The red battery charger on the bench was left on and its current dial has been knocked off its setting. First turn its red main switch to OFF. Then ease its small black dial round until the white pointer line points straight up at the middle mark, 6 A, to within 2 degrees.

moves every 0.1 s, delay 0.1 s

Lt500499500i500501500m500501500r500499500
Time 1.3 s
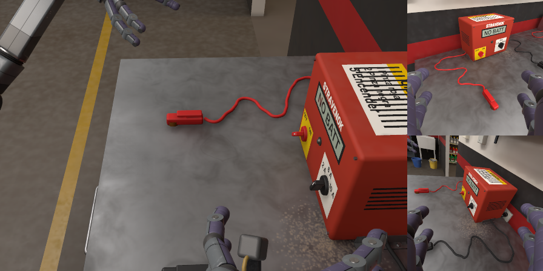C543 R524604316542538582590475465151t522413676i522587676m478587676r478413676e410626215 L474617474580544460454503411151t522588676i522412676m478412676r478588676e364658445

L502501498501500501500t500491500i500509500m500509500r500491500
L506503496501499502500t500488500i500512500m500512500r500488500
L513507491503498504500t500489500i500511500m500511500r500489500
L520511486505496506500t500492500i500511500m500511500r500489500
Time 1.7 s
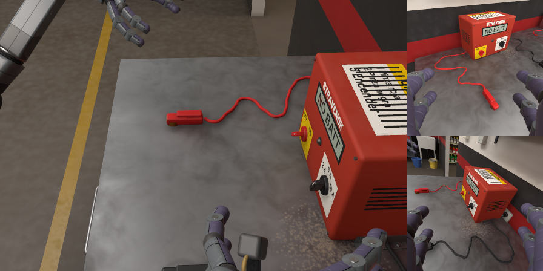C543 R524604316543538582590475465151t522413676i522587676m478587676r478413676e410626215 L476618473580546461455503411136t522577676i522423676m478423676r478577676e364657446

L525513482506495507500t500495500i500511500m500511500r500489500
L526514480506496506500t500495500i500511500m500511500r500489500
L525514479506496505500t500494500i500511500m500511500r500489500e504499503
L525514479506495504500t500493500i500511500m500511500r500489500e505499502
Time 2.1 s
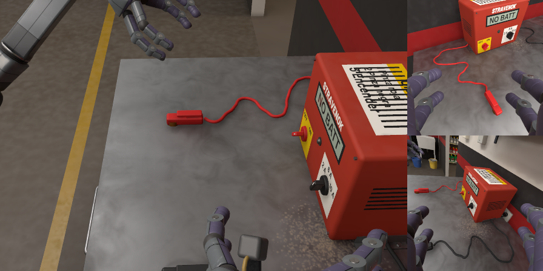C543 R524604316543538582590475465151t522413676i522587676m478587676r478413676e410626215 L487624465577557471460507409115t522570676i522435676m478435676r478565676e364656448

L525514478507495504500t500492500i500511500m500511500r500489500e505498503
L525514478507495503500t500492500i500512500m500512500r500488500e506498504
L525514478507495502500t500491500i500512500m500512500r500488500e507498504
L525515478507495502500t500491500i500512500m500512500r500488500e508498504
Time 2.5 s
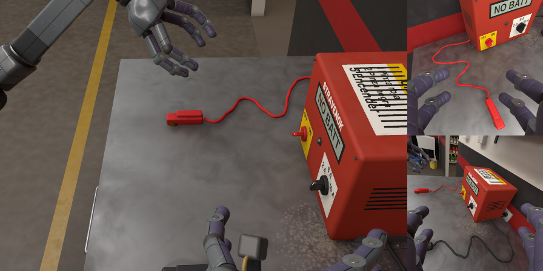C543 R524604316543538582590475465151t522413676i522587676m478587676r478413676e410626215 L496630457575563481465514407095t522561676i522447676m478447676r478553676e366655450

L525515478507495501500t500491500i500512500m500512500r500488500e510498504
L524514477507495501500t500491500i500512500m500512500r500488500e512499504
L524514477507495501500t500489500i500512500m500512500r500488500e515499503
L525515477507495501500t500488500i500512500m500512500r500488500e517499501
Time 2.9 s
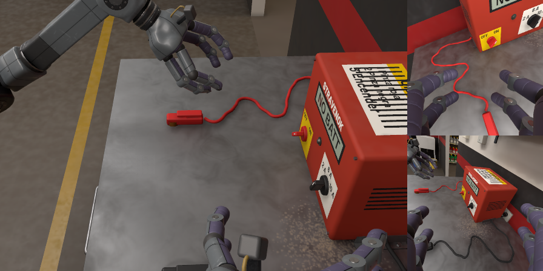C543 R524604316543538582590475465151t522413676i522587676m478587676r478413676e410626215 L508638447574567496473524407066t522548676i522463676m478463676r478537676e371654452

L525515478507495500500t500488500i500513500m500513500r500487500e518500499
L525515478507495500500t500488500i500511500m500511500r500489500e520501498
L524515477507494500500t500487500i500506500m500506500r500494500e522501497
L525516477507494500500t500487500i500504500m500504500r500496500e524494505
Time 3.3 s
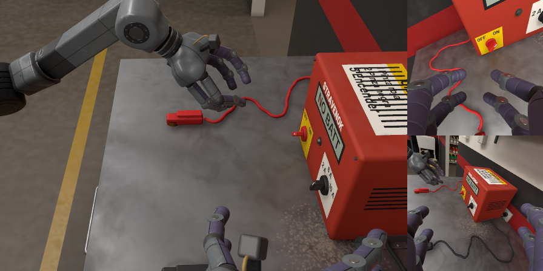C543 R524604316543538582590475465151t522413676i522587676m478587676r478413676e410626215 L519644437574567509480534408036t522533676i522477676m478477676r478523676e379654452

L525516478508494500500t500496499i500507498m500507498r500493498e526486513
L525516479508493499500t500489496i500519493m500519493r500481493e529480518
L522514481507494499500t500496499i500504499m500504499r500496499e531470525
L517511486506495500500t500490498i500509497m500509497r500491497e531461530
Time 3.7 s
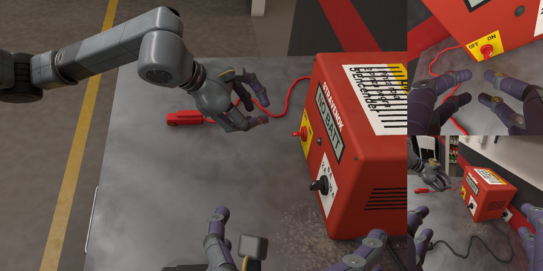C543 R524604316543538582590475465151t522413676i522587676m478587676r478413676e410626215 L530651428573564524490545411012t522520674i522489673m478489673r478511673e391649456

L514509490504496500500t500504502i500491503m500491503r500509503e530457528
L512509492504496500500t500502502i500491503m500491503r500509503e530458521
L512509493504496501500i500490503m500490503r500510503e530462514
L512509494504496501500e530466508
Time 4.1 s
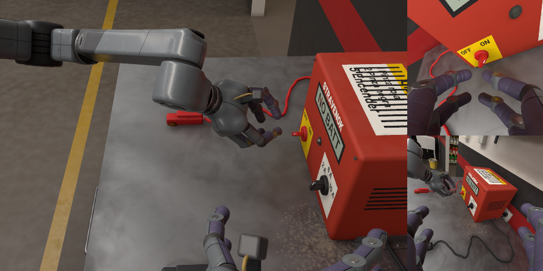C543 R524604316543538582590475465151t522413676i522587676m478587676r478413676e410626215 L536655423571562535496552415018t522521676i522483675m478483675r478517675e405632466

L512508495504496501500e529470503
L511508496505496501500e528474498
L510508496505496502500e526478494
L507505497503497502500e519485494
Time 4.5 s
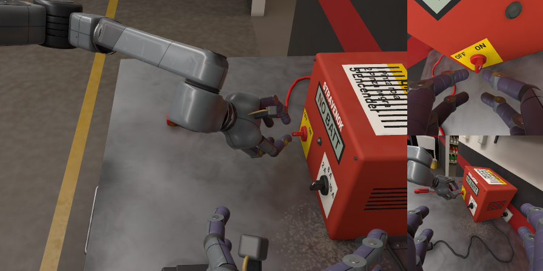C543 R524604316543538582590475465151t522413676i522587676m478587676r478413676e410627215 L541659422568559544501558419021t522520676i522480676m478480676r478520676e418619468

L505502499502498501500e511492496
hold
hold
hold
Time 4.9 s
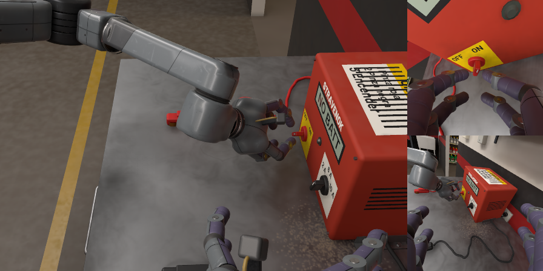C543 R524604316543538582590475465151t522413676i522587676m478587676r478413676e410626215 L543660421565559547503561421021t522520676i522480676m478480676r478520676e424614465

L502503501t500494500i500505500m500505500r500495500
L504505501
L506506501t500494500i500505500m500505500r500495500
L508505501t500494500i500505500m500505500r500495500e505496498
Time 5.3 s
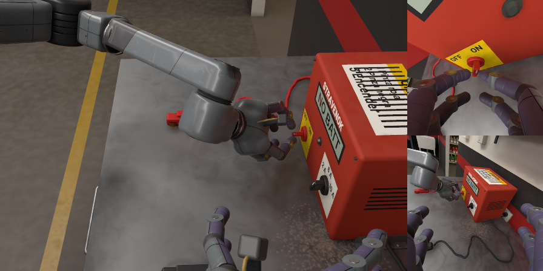C543 R524604316543538582590475465151t522413676i522587676m478587676r478413676e410626215 L544662422565559547503561421012t522515676i522484676m478484676r478516676e424615465

L507503501t500494500i500505500m500505500r500495500e504497498
L504500501t500494500i500500499m500505500r500495500e503499498
L502501500t500500499i500499500m500505500r500495500
Lm500505500r500495500
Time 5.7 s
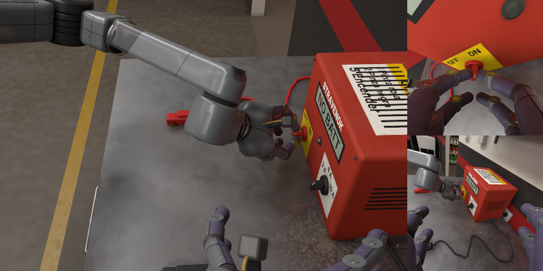C543 R524604316543538582590475465151t522413676i522587676m478587676r478413676e410626215 L547663422565559547502561421007t522511677i522485676m478489676r478511676e426614464

L501500501t500496498i500502499m500501499r500499499
Lt500485495i500517493m500514493r500485493
Lt500475489i500531484m500528483r500472483
Lt500470483i500540476m500537476r500463476
L500499501498500500500
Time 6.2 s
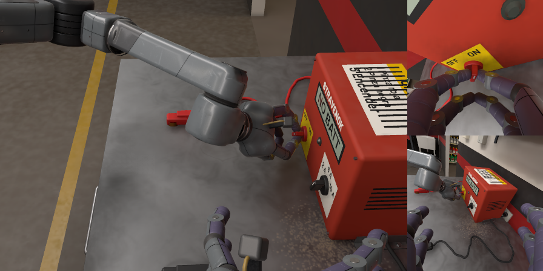C543 R524604316543538582590475465151t522413676i522587676m478587676r478413676e410626215 L547663422565559547502561421004t522509676i522485676m478493675r478507675e426614464

L499499501495500499500r500465477
L499498501491500499500
L499498501487499500500
L499498502484499499500
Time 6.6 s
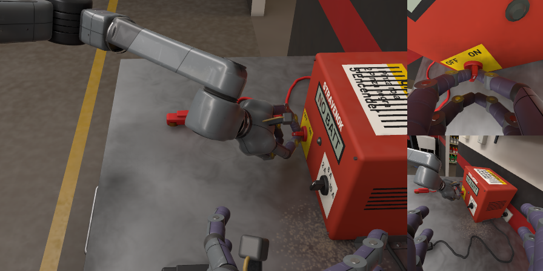C543 R524604316542538582590475465151t522413676i522587676m478587676r478413676e410626215 L547663422566562543502555417003t522509676i522486675m478494674r478506674e425614465

L499498502482500499500
L499499502481500499500
L499499502480500499500t502470482i500538478
L499499502480500499500
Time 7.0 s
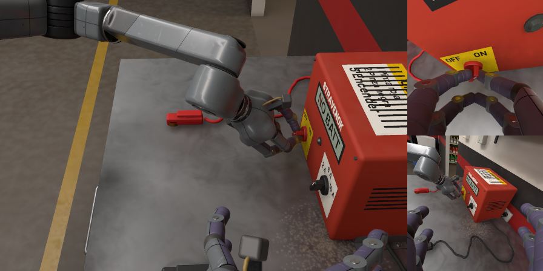C543 R524604316542538582590475465151t522413676i522587676m478587676r478413676e410626215 L547663422566570527503533406004t521509676i522487675m478494674r478506674e419613470

L499500502480500499500
L499500502480500499500
L499501502480500500500
L499501502480500500500
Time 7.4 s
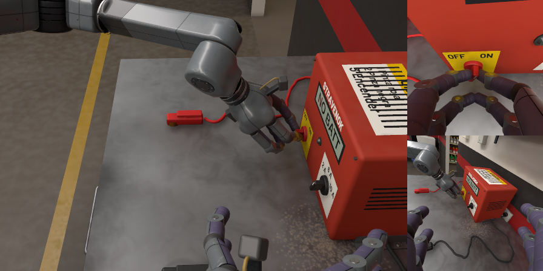C543 R524604316542538582590475465151t522413676i522587676m478587676r478413676e410626215 L547663421567574506503505400003t522509676i522487675m478494674r478506674e413612474

L499501502480500499500t501470482i499537479
L499502502480500499500
L499502502480500500500
L499502502480500500500
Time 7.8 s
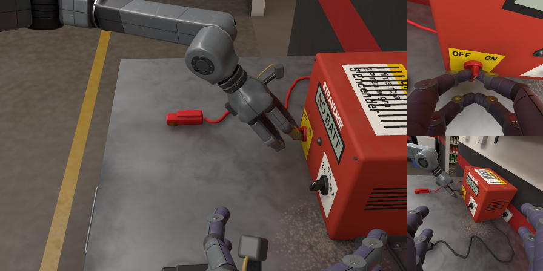C543 R524604316542538582590475465151t522413676i522587676m478587676r478413676e410626215 L547663421567572484502476403003t522509676i522486675m478494674r478506674e407612477

L499503502480499499500
L499503501480499499500
L499503501481500500500
L499503501480500500500
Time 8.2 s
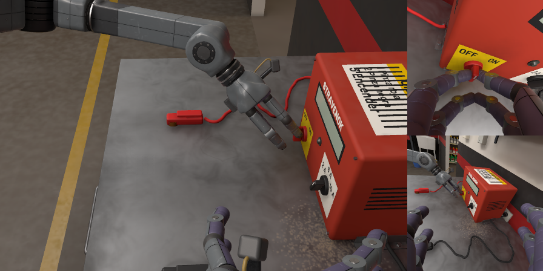C543 R524604316542538582590475465151t522413676i522587676m478587676r478413676e410626215 L547662421568564465502450413003t522509676i522486675m478494674r478506674e402614478

L499504501480500500500
L499504501480500499500
L499504501481500499500
L499504500481500500500t501469481i499537480
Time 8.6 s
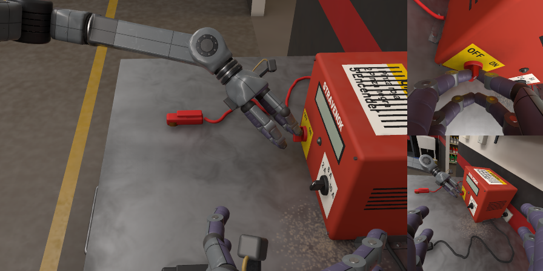C543 R524604316542538582590475465151t522413676i522587676m478587676r478413676e410626215 L547662421568552448502428431003t522509676i522486675m478494674r478506674e398622476

L499504500482500500500
L499504500486500500500
L499505500491500500500
hold
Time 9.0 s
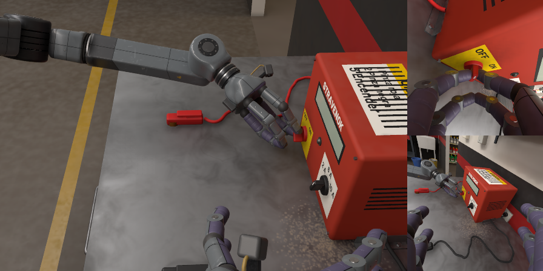C543 R524604316542538582590475465151t522413676i522587676m478587676r478413676e410626215 L547661421568537437501413450003t522509676i522486675m478494674r478506674e396631471

hold
hold
L498504499t500483492i499520492m500519490r500481490
Lt500499500i500501500m500501500r500499500
L497504499t500501500i500499500m500499500r500501500
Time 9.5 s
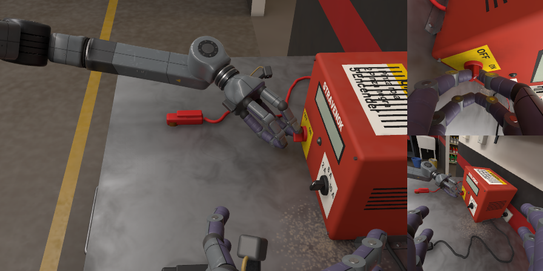C543 R524604316543538582590475465151t522413676i522587676m478587676r478413676e410626215 L547662421568535436500412453004t521510677i522487675m478493674r478507674e396633470

L495503498t500502499i500497500m500498500r500502500
L492500498500500501500t500502499i500496500m500497500r500503500
L488497498503499501500t500507499i500491500m500492500r500508500
L487494493508499500500t500508499i500493501m500491501r500509501
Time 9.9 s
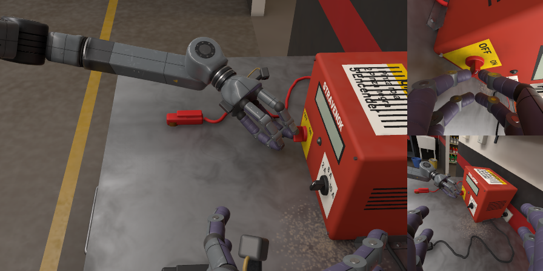C543 R524604316542538582590475465151t522413676i522587676m478587676r478413676e410626215 L545662421568536436502412452011t522514676i522483675m478490675r478510675e394632471

L487493485513500500500t500505500i500497501r500508501
L491493481517500501500i500502501m500496501
L494495481518500501500i500503500m500498500
L495496482518500501500m500498500
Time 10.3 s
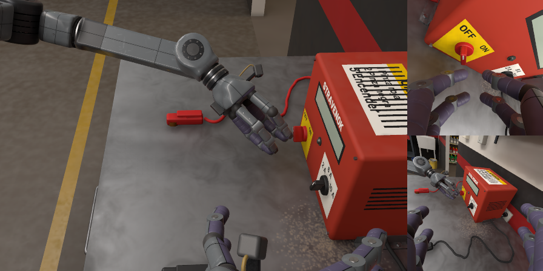C543 R524604316543538582590475465151t522413676i522587676m478587676r478413676e410626215 L540660415569548446502424435022t522520676i522479676m478482676r478518676e392622478

L496496482517500501500r500501500
L498496483517500501500
L498497482518501501500
L499497482518500501500
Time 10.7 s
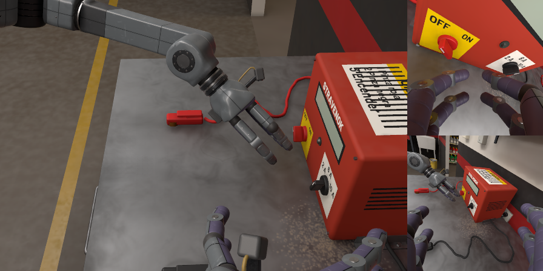C543 R524604316543538582590475465151t522413676i522587676m478587676r478413676e410626215 L538659407569561460503443418021t522520676i522480676m478480676r478519676e397612480

L500497482518500501500
L501497482518500501500
L501497482518500501500
L501497482518499500500
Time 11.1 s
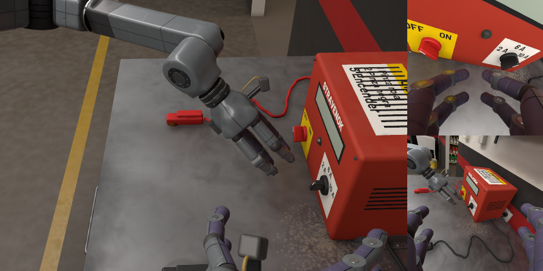C543 R524604316543538582590475465151t522413676i522587676m478587676r478413676e410626215 L538658400568570478503467406020t522520676i522480676m478480676r478519676e406612477

L501497481518499500500
L502498481518500501500
L502498481518500501500
L503499482518500500500
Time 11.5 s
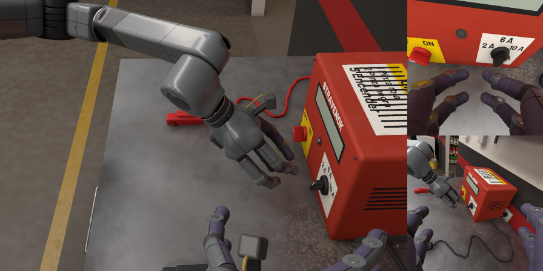C543 R524604316543538582590475465151t522413676i522587676m478587676r478413676e410626215 L539657393568573497503494400020t522520676i522480676m478480676r478519676e417615470

L504499482518500500500
L505499482518500500500
L507500482518500500500
L511502483517499501500
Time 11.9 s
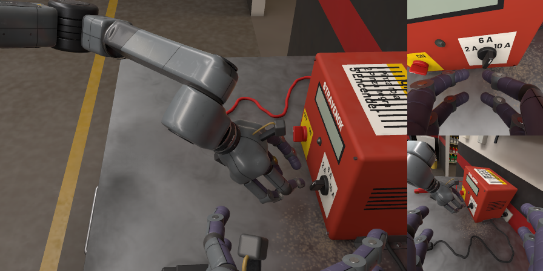C543 R524604316543538582590475465151t522413676i522587676m478587676r478413676e410626215 L541657386569570517503521402020t522520676i522480676m478480676r478519676e429616460

L514503485514499501500e527494473
L512503491508500500500e518491484
L508502498e508492494
Le503495499
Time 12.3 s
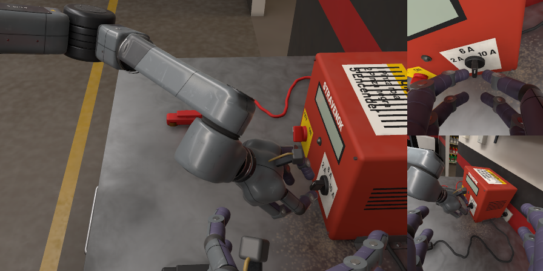C543 R524605316543538582590475465151t522413676i522587676m478587676r478413676e410626215 L546658381568567529503537407020t522520676i522480676m478480676r478519676e440614450

L501500501500500500500
hold
L500500499
hold
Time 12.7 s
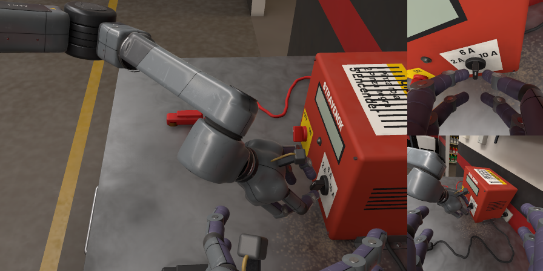C543 R524604316543538582590475465151t522413676i522587676m478587676r478413676e410627215 L547658381568567529503537407020t522520676i522480676m478480676r478519676e440613449

hold
L501500501t501494499i500505500m500504500r500495500
L503500500e502495500
L504500500t500494500i500505500m500504500e504490500
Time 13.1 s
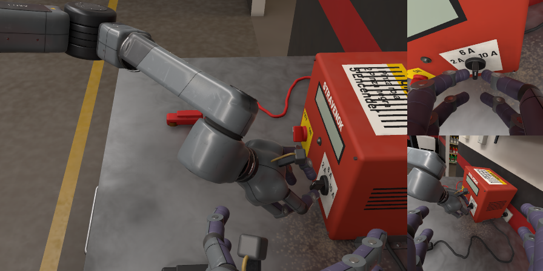C543 R524604316543538582590475465151t522413676i522587676m478587676r478413676e410626215 L547658381568567529503537407015t522517676i522483676m478482676r478518676e441613449

L503499500t500496500i500505500m500504500r500495500e503491501
Lt500496500i500505500m500504500r500495500e502494501
L500500500t500495500i500501500m500504500r500495500
Lt500500499m500505500r500495500
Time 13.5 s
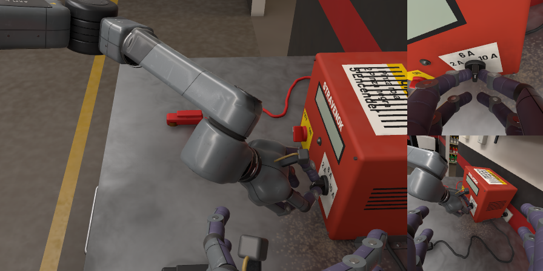C543 R524604316543538582590475465151t522413676i522587676m478587676r478413676e410626215 L548658381568567529503537407007t522513676i522486677m478487676r478512676e442610449

Lt500500499i500500499m500505500r500495500
Lm500505500r500496500
Li500502499m500501500r500499500
L500500500498500500500t500489496i500517493m500514493r500485492
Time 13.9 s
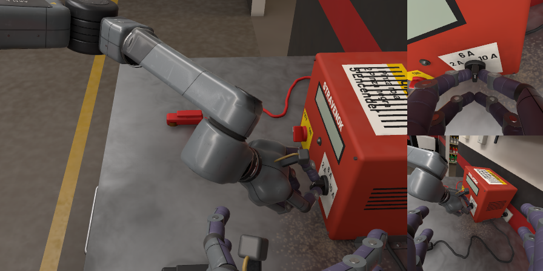C543 R524604316543538582590475465151t522413676i522587676m478587676r478413676e410626215 L548658381568567529503537407008t522513676i522486676m478491676r478508676e442609449

L500500500496500500500t500479490i500531484m500528483r500471482
L500499500494500499500t500472485i500540476m500538475r500462474
L500499501491501499500m500536476
L500499501488501499500m500536477
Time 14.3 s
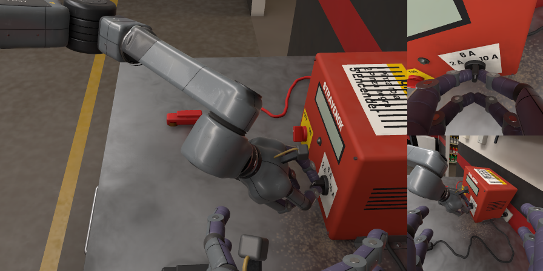C543 R524604316542538582590475465151t522413676i522587676m478587676r478413676e410626215 L549658381569568524504530405003t522510675i522488675m478493674r478505674e441610451

L500499501486500499500r500464476
L500499501485500500500
L500499501486500500500
L499499501488500499500
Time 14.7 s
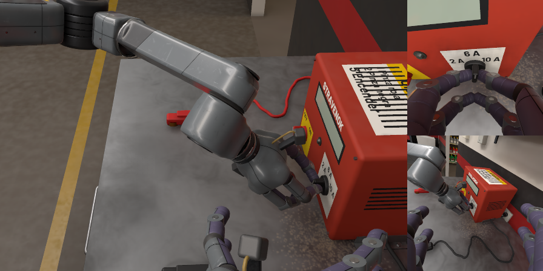C543 R524604316542538582590475465151t522413676i522587676m478587676r478413676e410626215 L549658381569572510503510401003t522510675i522488675m478493674r478505674e436611456

L499500501491500499500
L500500500494500500500
L500499500496500500500
hold
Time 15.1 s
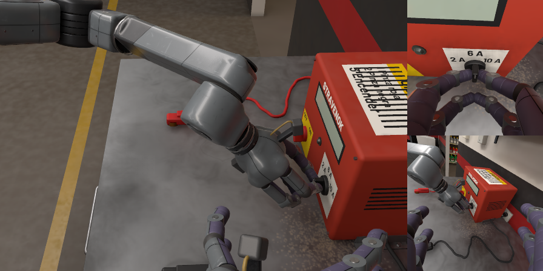C543 R524604316543538582590475465151t522413676i522587676m478587676r478413676e410626215 L549658381569572501504498400003t522510675i522488675m478493674r478505674e432612459

hold
L499500500t500480489i500530484m500528484r500472483
L498500500t500493497i500511496m500510496r500490496
L497500500t500501500i500499500m500499500r500501500
L496499500t500502500i500498500m500498500r500502500
L491498500t500503500i500497500m500497500r500503500
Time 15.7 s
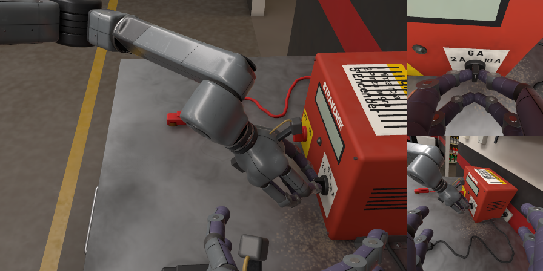C543 R524604316542538582590475465151t522413676i522587676m478587676r478413676e410626215 L548658381569572500503497400006t522512676i522487676m478492675r478507675e431612460

L484496499t500503499i500497499m500497499r500503499
L475490499t500512500i500488500m500487500r500515500
L468484499t500519500i500481500m500478501r500523501
L464477499t500522500i500477500m500474501r500527501
